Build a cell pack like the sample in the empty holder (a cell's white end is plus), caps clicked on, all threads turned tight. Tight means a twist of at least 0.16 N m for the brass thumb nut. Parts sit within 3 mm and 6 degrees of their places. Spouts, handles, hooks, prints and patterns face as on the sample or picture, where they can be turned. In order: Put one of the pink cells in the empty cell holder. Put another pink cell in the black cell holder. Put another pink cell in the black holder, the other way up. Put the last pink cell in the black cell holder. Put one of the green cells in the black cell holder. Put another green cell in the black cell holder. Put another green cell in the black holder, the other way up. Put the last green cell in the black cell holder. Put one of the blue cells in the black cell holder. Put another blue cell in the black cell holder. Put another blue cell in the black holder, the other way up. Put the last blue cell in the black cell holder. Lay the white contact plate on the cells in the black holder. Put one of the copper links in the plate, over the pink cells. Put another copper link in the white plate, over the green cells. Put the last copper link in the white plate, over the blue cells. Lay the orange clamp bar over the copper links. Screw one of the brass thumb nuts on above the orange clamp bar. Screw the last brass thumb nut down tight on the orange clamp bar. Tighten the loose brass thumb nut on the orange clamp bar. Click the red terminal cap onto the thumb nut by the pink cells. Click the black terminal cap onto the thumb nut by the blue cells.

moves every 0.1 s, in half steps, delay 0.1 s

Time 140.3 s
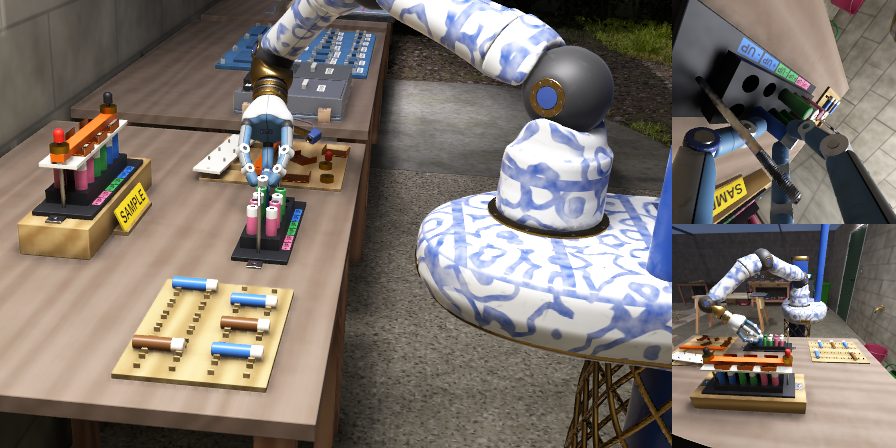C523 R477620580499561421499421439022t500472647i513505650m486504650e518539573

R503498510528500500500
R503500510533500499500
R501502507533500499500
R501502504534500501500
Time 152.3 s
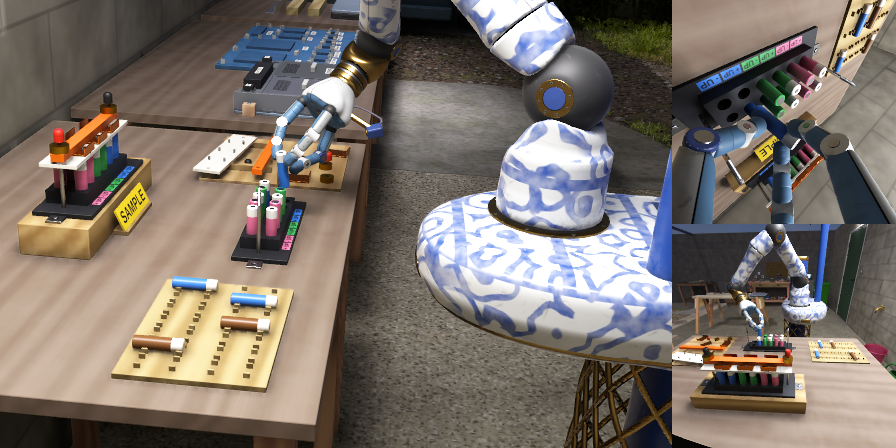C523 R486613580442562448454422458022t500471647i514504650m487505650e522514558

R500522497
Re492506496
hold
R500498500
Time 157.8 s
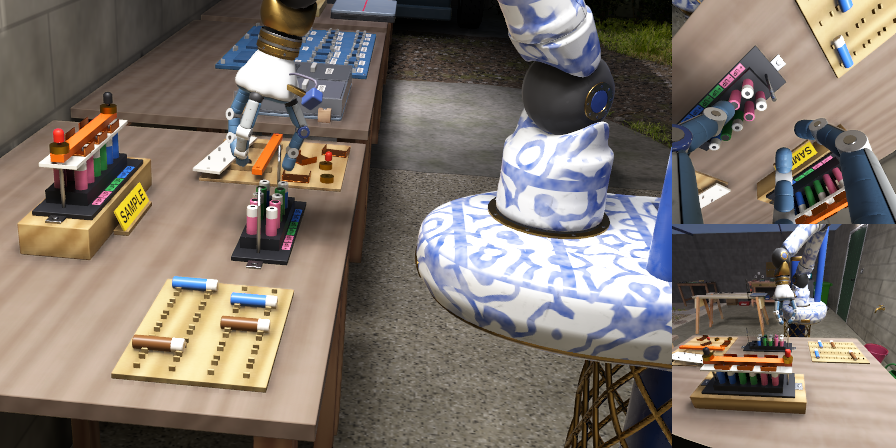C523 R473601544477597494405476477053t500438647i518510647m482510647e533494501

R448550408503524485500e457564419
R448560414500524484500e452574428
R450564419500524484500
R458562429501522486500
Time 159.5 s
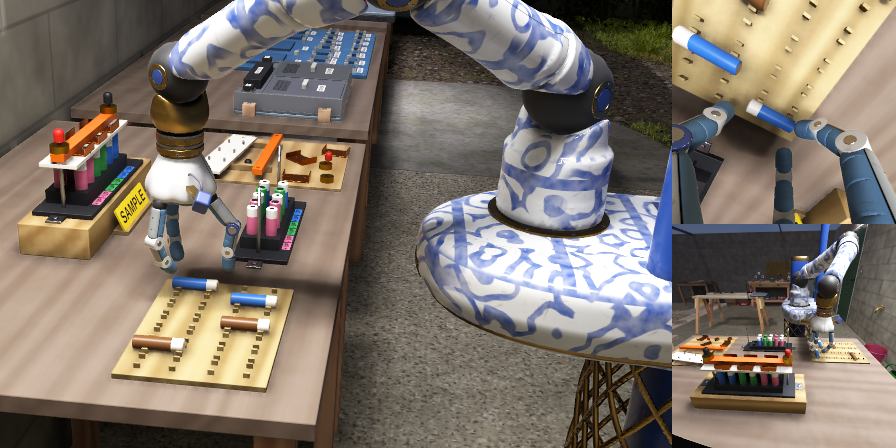C523 R456628511500600500400500509053t500438647i518510647m482510647e516524474

R493514501
R488504502
R481500502
R471500503
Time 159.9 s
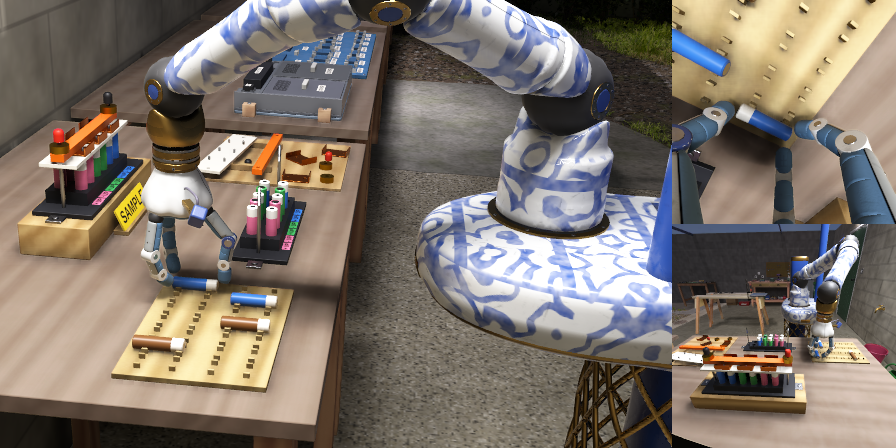C523 R454631511500600500400500509053t500438647i518510647m482510647e514528474

R467500504
R474500503499500498500
R500498500499502486500t500499500
R520494496497500471500t500500499
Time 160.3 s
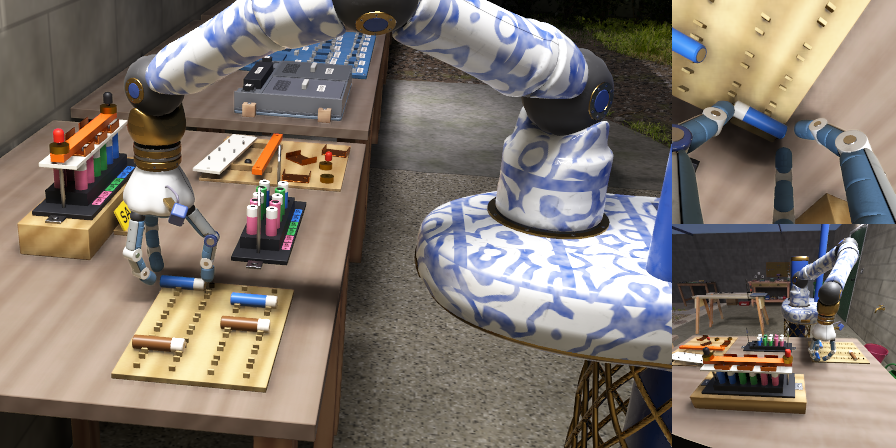C523 R448631512502600500400502509053t500438647i518510647m482510647e510532477

R516498497497500464500t500501500
R503506500497500464500t500501500e458556534
R496510501495500463500
R496512501497502464500
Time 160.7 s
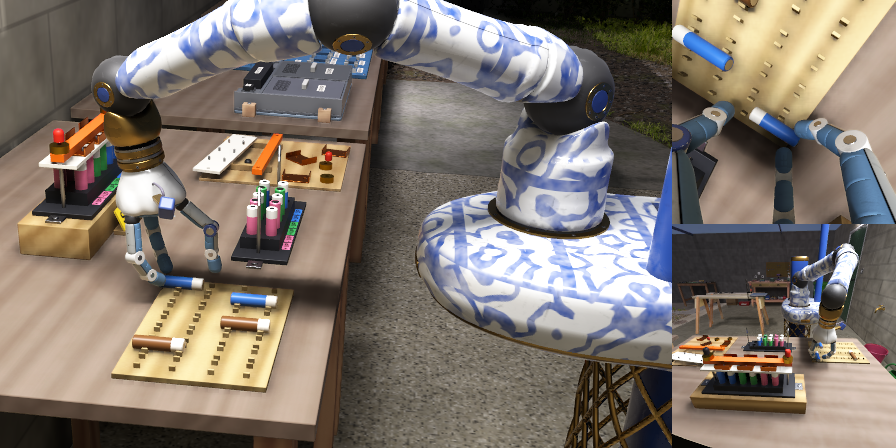C523 R451631511528596498404528509053t500439647i518510647m482510647e502542484

R498512501497502471500
R500510500498500478500
R500504500498500488500
hold
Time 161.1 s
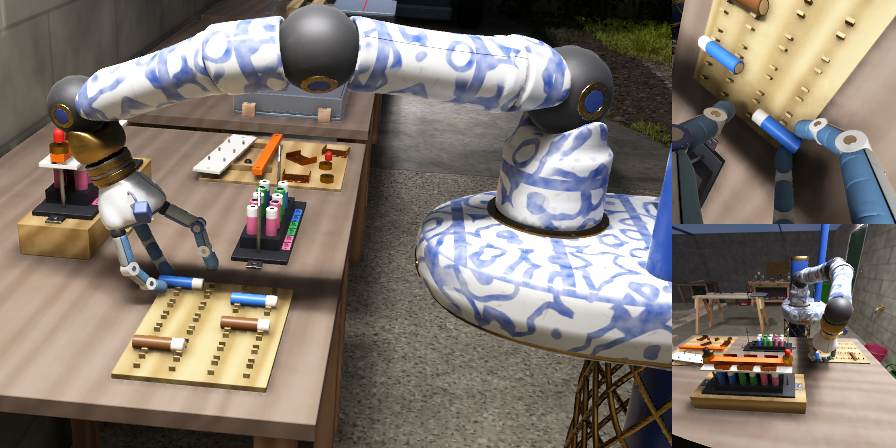C523 R451633512546588497412547508053t500439647i518510647m482510647e496552493

hold
R501500502
hold
R500500503
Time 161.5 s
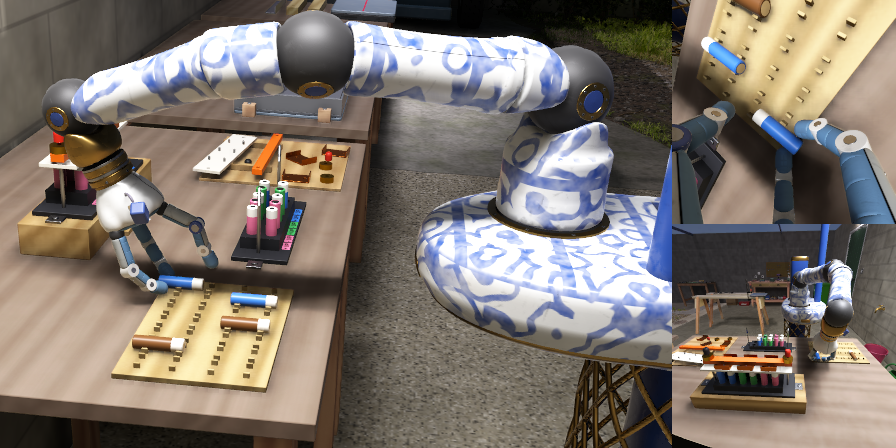C523 R451633512547588496412547508053t500439647i518510647m482510647e496552493

Ri500500499
hold
hold
Rt500525500i491495501m509495500
Rt500527501
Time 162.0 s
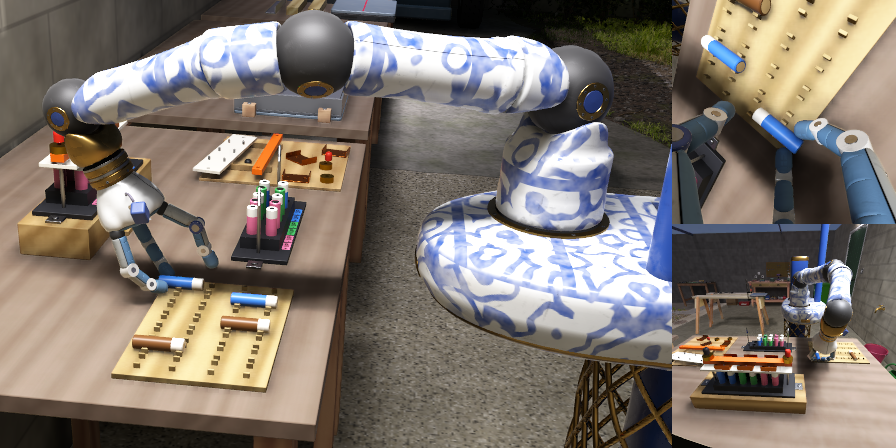C523 R451633512547588496412547508051t500440647i518510646m482510647e496552493

Rt500525500i491495500m510495500
Rt500513499i488494498m512495498
Rt500507499i486495496m514496496
Ri485497495m515497495
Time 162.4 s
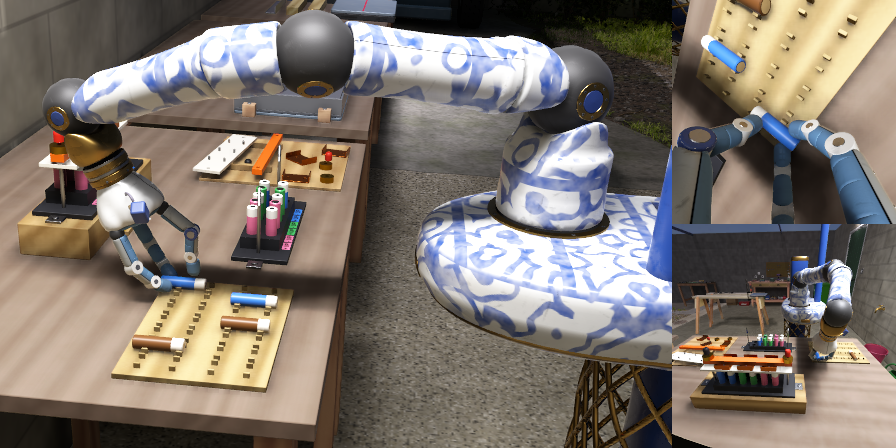C523 R451633512547588496412547508025t500469647i514505649m486506650e496552493

hold
hold
hold
R502490499
R503478500
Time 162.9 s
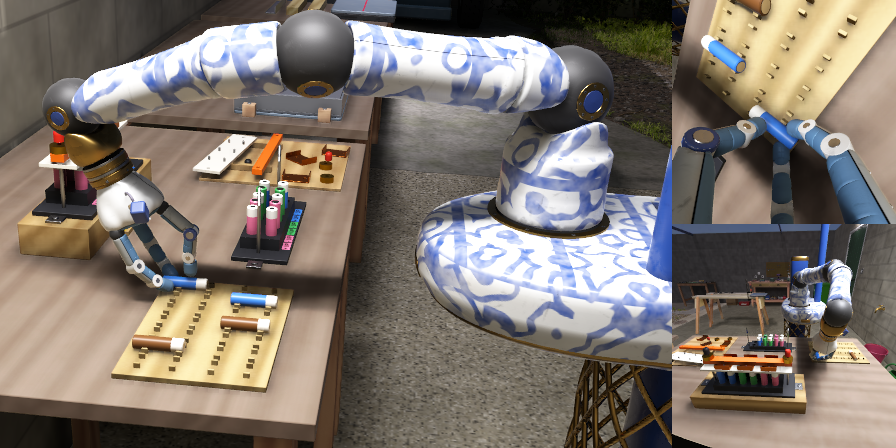C523 R451633512547588496412547508022t500471647i513504650m486505650e496552493

R503460507498494504500
R509442518500488510500
R518422535500476523500e543410458
R527408553499464534500e562384452
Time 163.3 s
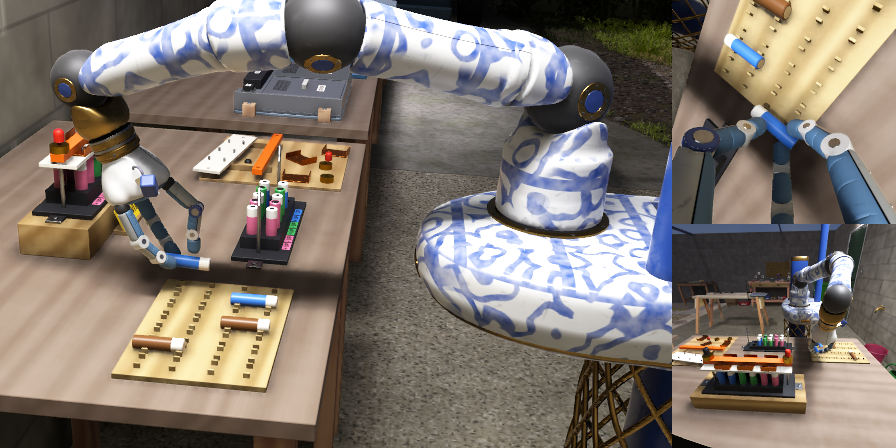C523 R453621516538592499408538500022t500472647i513504650m486505650e501539488

R536402566497456541500
R539404574494452543500
R543410578490450542500
R546422582486450540500e586382562
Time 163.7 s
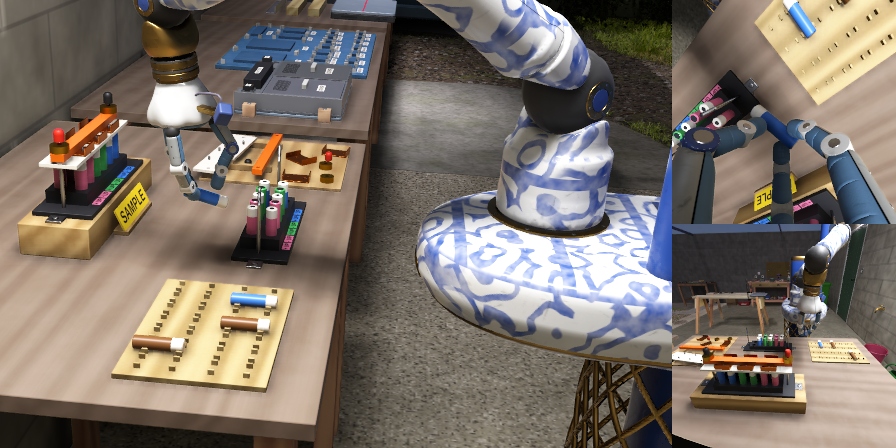C523 R459604529510599502405510471022t500472647i513504650m486505650e514517485

R549444592480452539500e573404590
R551468601476452537500e555428612
R550494606474452534500e523462620
R550514606472452533500e490496621
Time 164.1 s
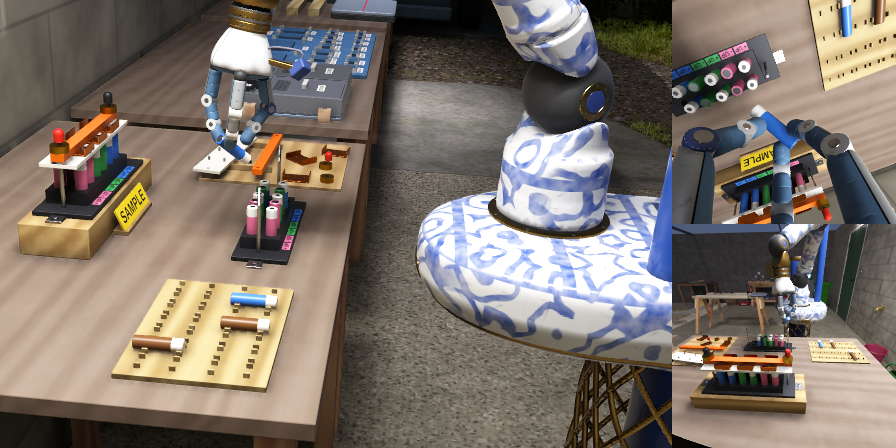C523 R469593551479596481427472438022t500472647i513504650m486505650e531494511

R551526608470452530500e465526629
R549530607466452525500e450554638
R547532609462452523500e449582652
R543536604462454520500e461602655
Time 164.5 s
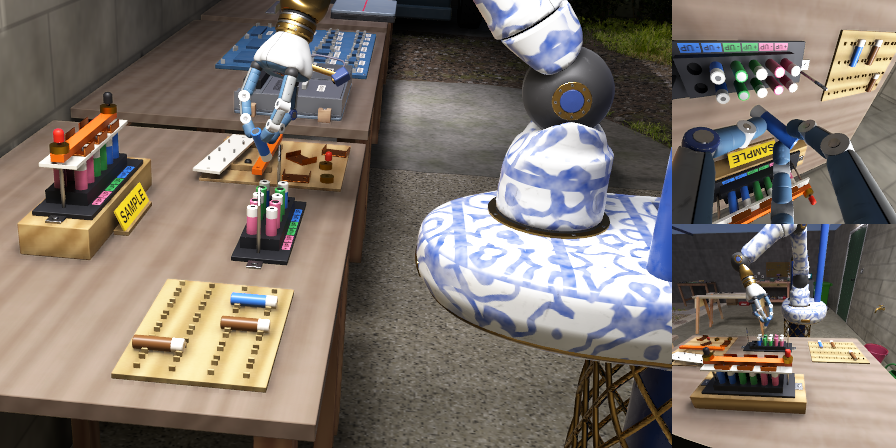C523 R478598570473584454456446428022t500472647i513504650m486505650e524500532

R541542588463458517500e476612645
R530550563466466512500e497606626
R518558535477476506500e512582594
R507558512488486504500e515552560
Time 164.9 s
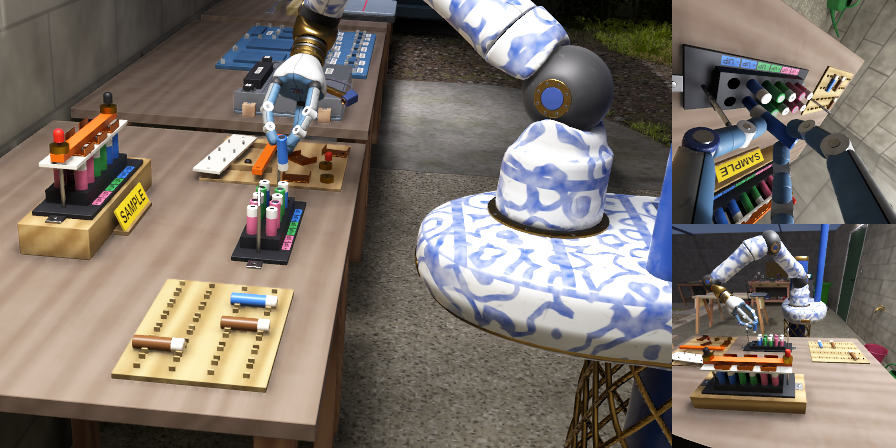C523 R486608587482565426484424437022t500472647i513504650m486505650e520526567

R503548500e508530532
R502536499500500500500
R499518498
R499506498
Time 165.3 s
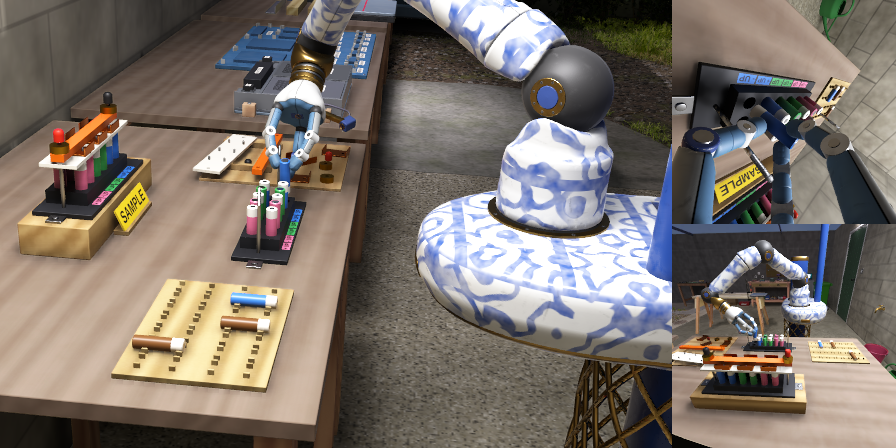C523 R486616587483563424487422439022t500472647i513504650m486505650e521531571

R500500500
hold
hold
R501504502499500498500
R504508502496500498500
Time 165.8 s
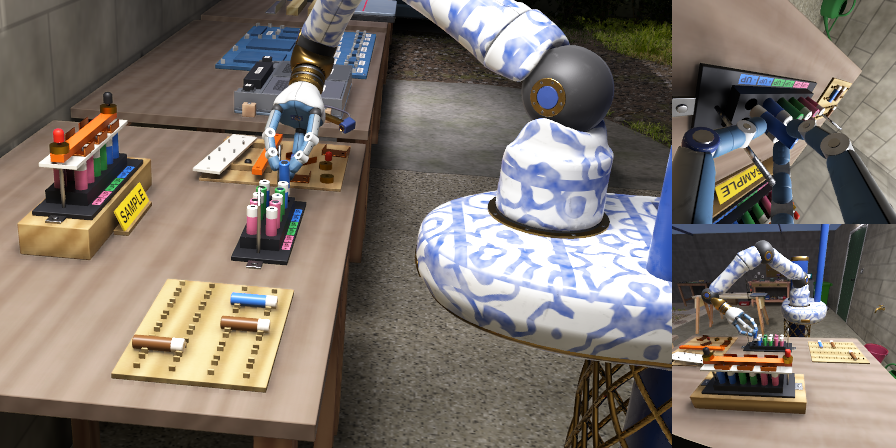C523 R486616587483563424486423438022t500472647i513504650m486505650e520531571

R504510502
R503508500
R497506497
R495506494
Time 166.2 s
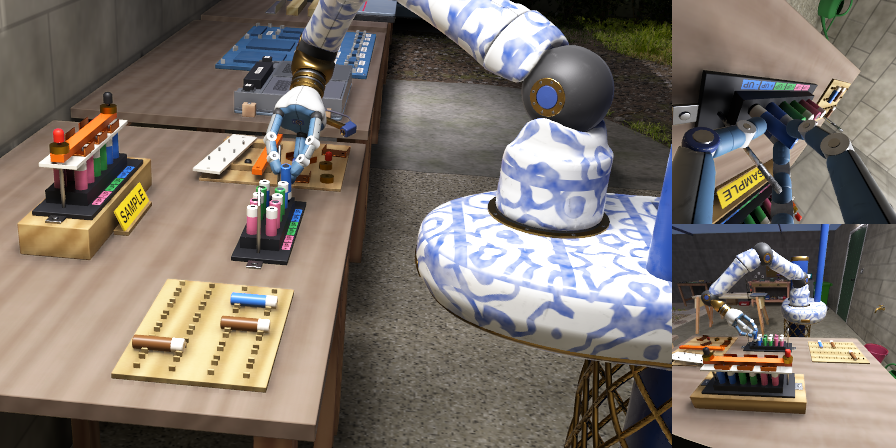C523 R486618587483562423486422440022t500472647i513504650m486505650e520533573

R494506492
R495506494
R499506498
R501506502
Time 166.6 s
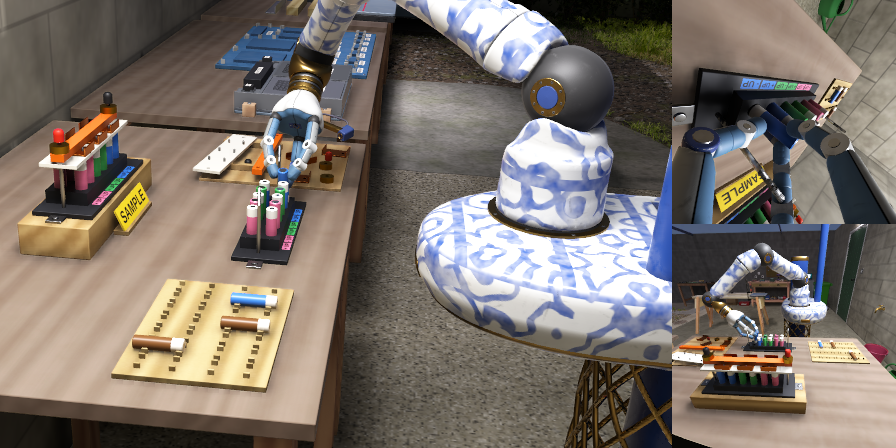C523 R485620586484562423486422440022t500472647i513504650m486504650e520534572

hold
hold
hold
R503500507510500497500
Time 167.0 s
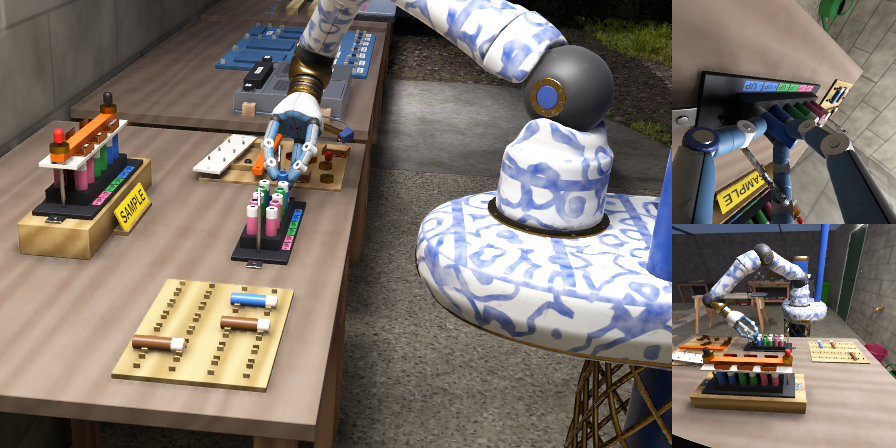C523 R485620586483562423486422440022t500472647i513504650m486504650e520534573

R506502513519500495500
R503504510523500494500
R502506506525498495500
R500506503525498495500
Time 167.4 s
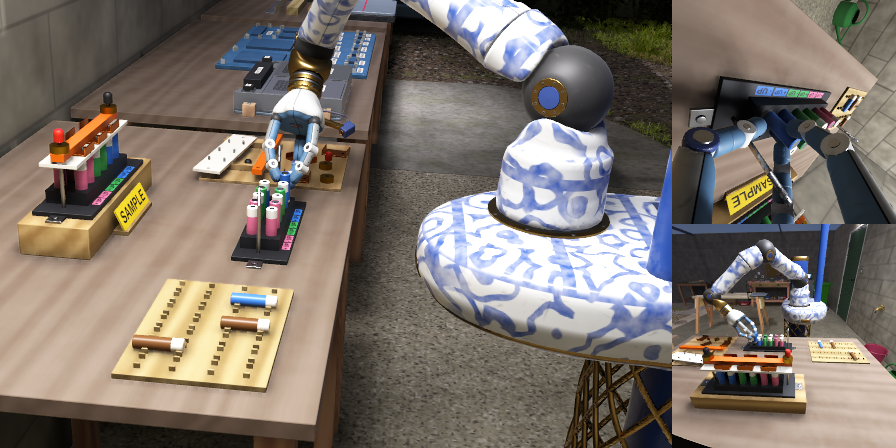C523 R486622589486574434483433428022t500472647i513504650m486505650e518529568

R500504500523500494500
R500502500515500496500
hold
hold
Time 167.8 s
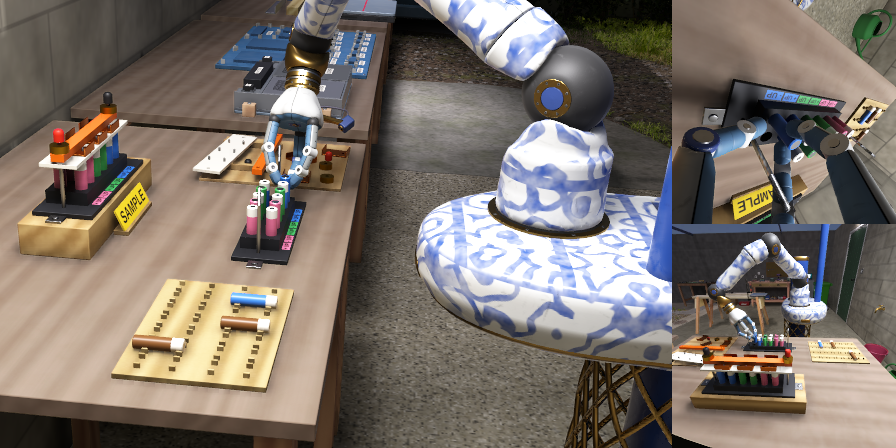C523 R486623589488581442482441421022t500472647i513504650m487505650e517525563

Rt500487500i504503500m498501500
Rt500472501i507504500m496502500
Rt500472500i509506500m495503500
Rt500480500i506503501m497502501
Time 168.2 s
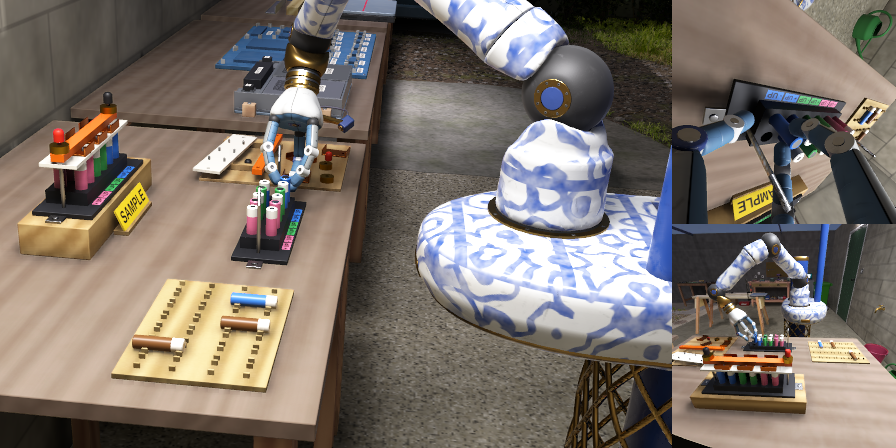C523 R486623589488581442482441421039t500452648i517506650m484507650e517525563

Rt500491499i500502499m499502499
Ri497501498m500502498
Ri497501497m499502497
Ri499501498m499502498
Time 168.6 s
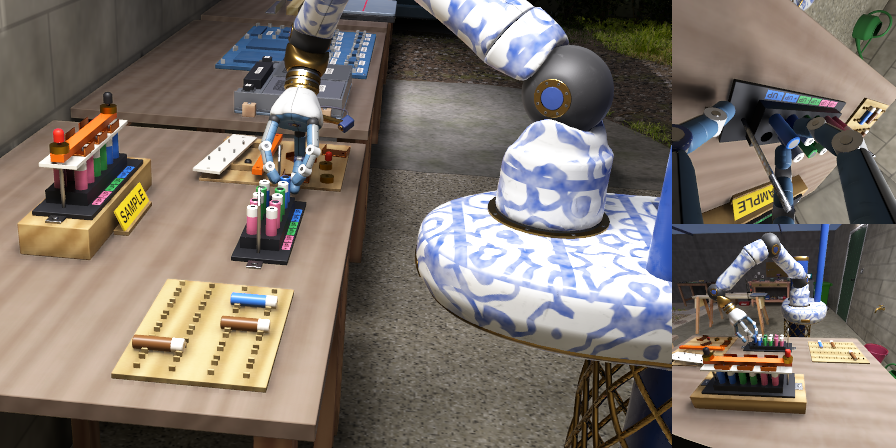C523 R486623589488581442482441421051t500439647i518509648m483509648e517525563

Rm499501498
hold
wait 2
R500482500502502499500e498490488
R500458497503504500500e504474479
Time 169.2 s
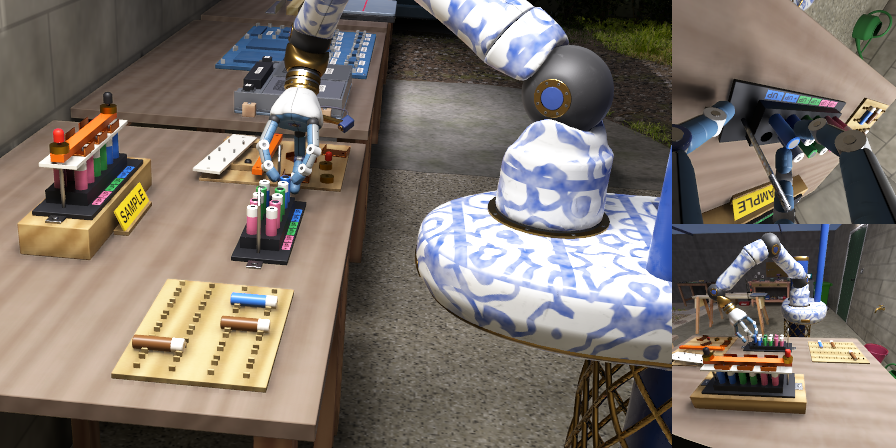C523 R486623589488581442482441421052t500438647i518510647m482510647e517524562

R501430492507508499500
R499412483510514497500
R497416456515516496500
R495436427519516495500
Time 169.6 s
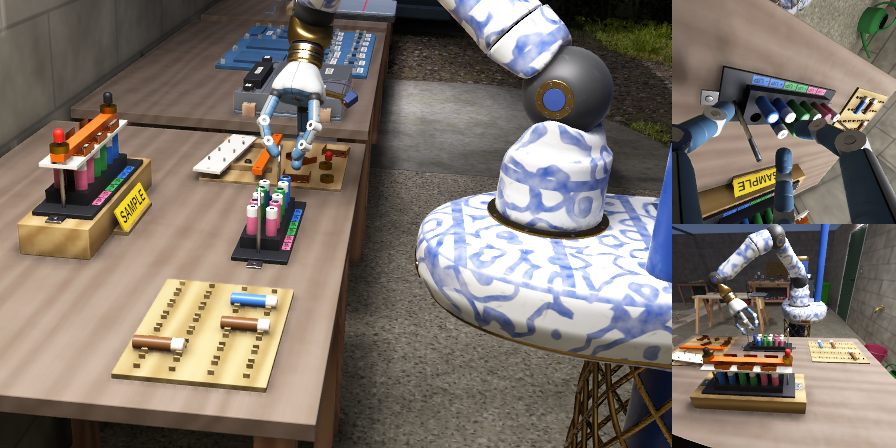C523 R486610587486584447476445420052t500438647i518510647m482510647e520514556

R492460398521518494500
R491480378519520492500e543428388
R489492370518524491500
R487494366518530491500
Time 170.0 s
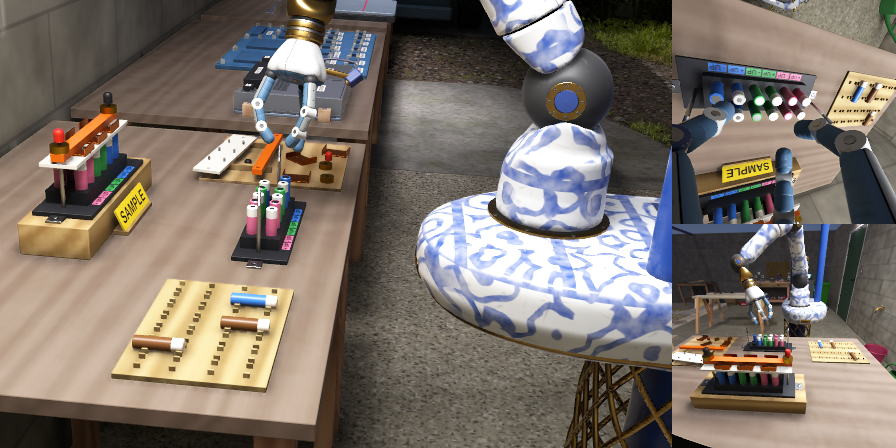C523 R485601563483592464460460417052t500438647i518510647m482510647e532493528

R488500368518542491500
R486512375517552489500
R479532378514564486500
R472550383513572484500e483518406
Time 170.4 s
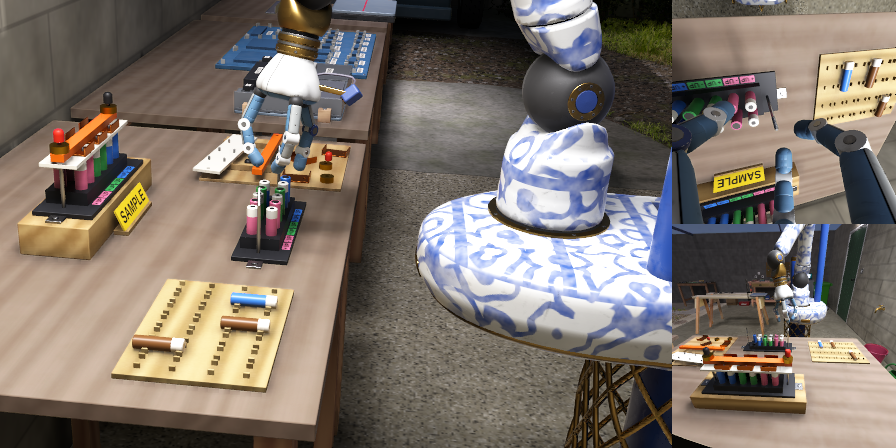C523 R482603536483597483431476432053t500438647i518510647m482510647e542487511

R472560389510578484500e462540387
R471562392507580484500
R476560401505574483500
R483556419503560485500
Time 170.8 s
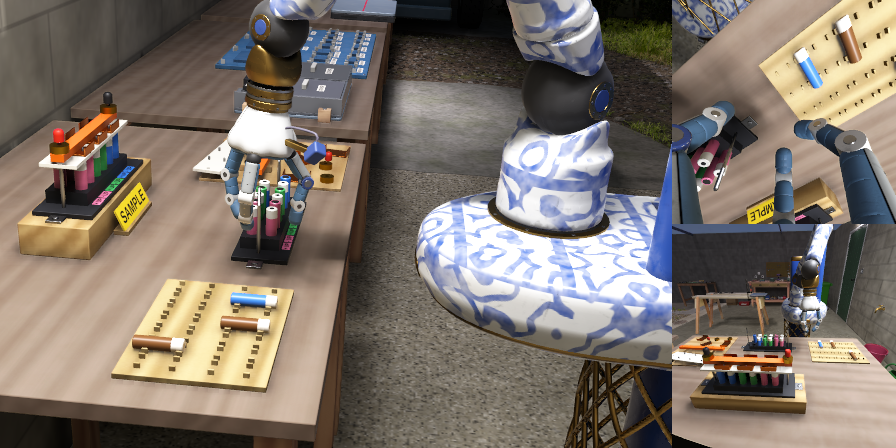C523 R477616513492600498402492480053t500438647i518510647m482510647e534499486

R491548441501544489500
R495534463498528494500
R498518481497514497500
hold
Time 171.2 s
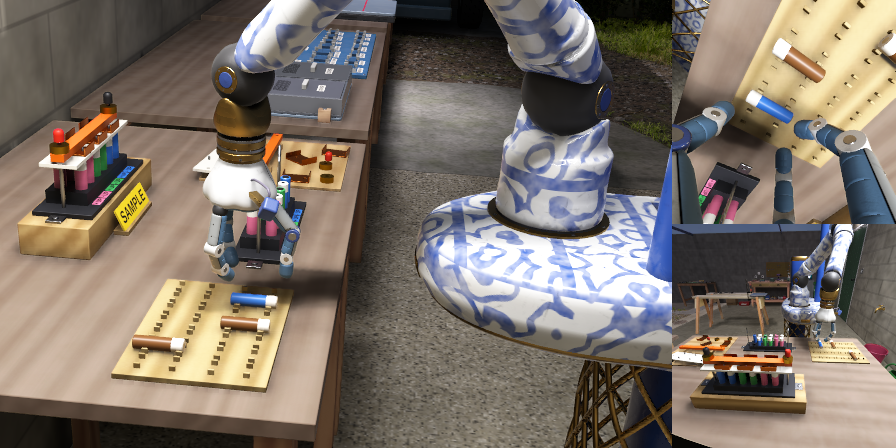C523 R475625502500600501400500508053t500438647i518510647m482510647e530507477

hold
R501498502
R501500502
R504512499
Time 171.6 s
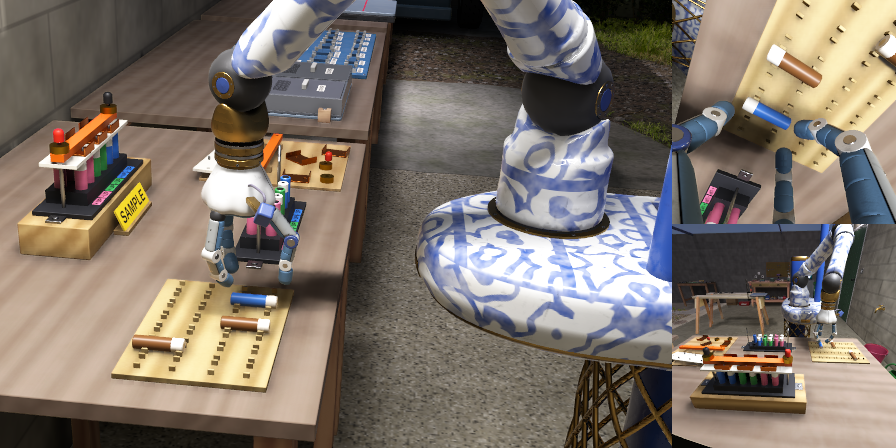C523 R475625501500600500400500509053t500438647i518510647m482510647e530507477

R507522499
R504526502
R498524501
R493514501
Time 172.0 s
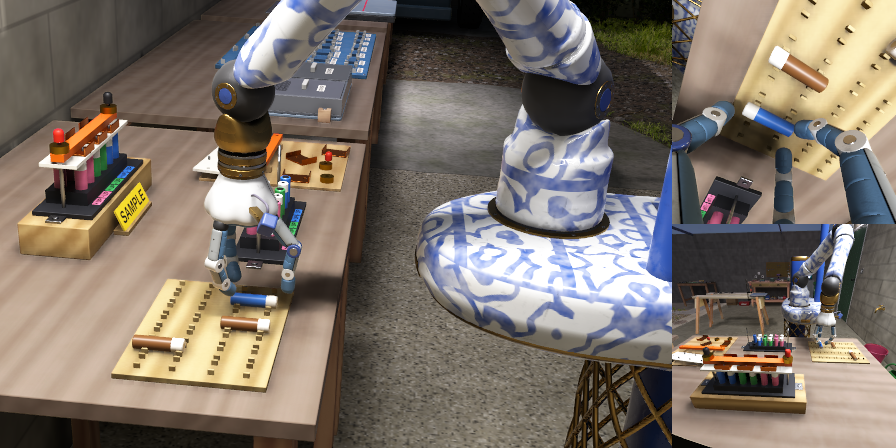C523 R476630501500600500400500509053t500438647i518510647m482510647e527509477

R488506502
R481500502e491512495
R474500503
R470500501
